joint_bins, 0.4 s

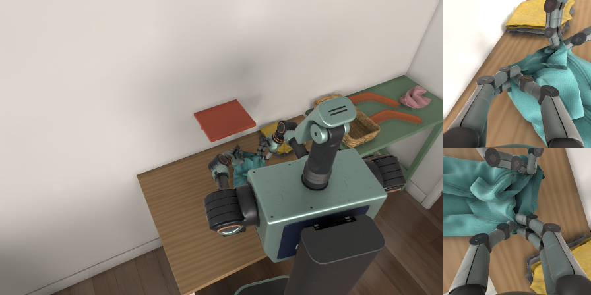R joints 29 -8 68 16 -83 7, 617 -74 77, 21 41 -89, 98 -11 18, 0, tips 0 -9 145, 12 5 146, -12 4 147. L joints 18 -9 69 39 -50 9, 647 25 73, 58 -60 -55, -80 -53 -28, 0, tips 0 2 144, 12 -2 147, -12 -13 145. Torso joints 771. Base. Camera -384 332 1297, 66 -14 -74, -23 -97 -3

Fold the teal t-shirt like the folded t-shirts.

117 133 154 146 115 125 0 128 128 128 128 128 128 128 128 128 115 135 154 143 116 123 0 128 128 128 128 128 128 128 128 128 128 128 128 128
